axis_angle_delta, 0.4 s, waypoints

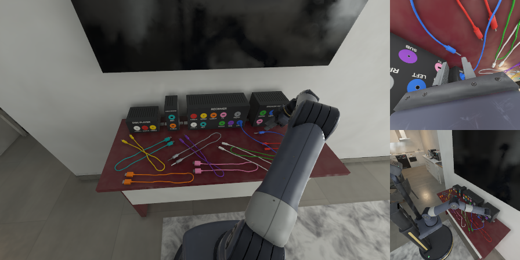R 598 -312 75, 22 41 -89, -88 47 0, 34. Base. Head -6 46. Camera 22 144 676, 69 -7 -72, -10 -100 0

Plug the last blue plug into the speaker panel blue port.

position: 0.9 0.4 -3.1; rotation: 0.07 0.00 1.00 2.5
base: 0.0 0.0 0.0
